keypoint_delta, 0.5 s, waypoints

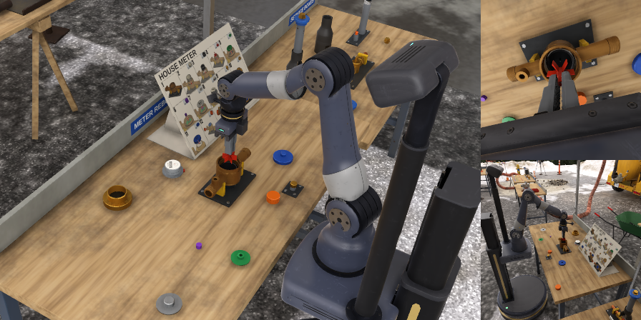R 40 1169 1440, 1 100 1, 49 -1 87, 6. Base. Camera 1314, 4 64 76, 100 -6 0

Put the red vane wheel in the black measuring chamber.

R502514501498499502494499495 B500500500
